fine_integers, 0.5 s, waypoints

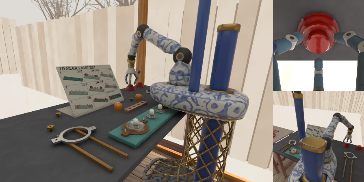R 575 -184 66, 0 0 -100, 51 86 0, 61, tips 0 -39 146, 34 19 147, -33 19 147. Base. Camera -212 921 319, 53 -82 -23, -83 -55 3
57474,-18387,6634,8213,30278,26,6149,0,-3873,14640,3380,1934,14682,-3334,1939,14668,0,0,0

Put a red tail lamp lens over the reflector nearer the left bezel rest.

57485,-18417,5331,8179,30215,32,5796,0,-3673,14640,3080,1834,14682,-3134,1738,14668,0,5,1
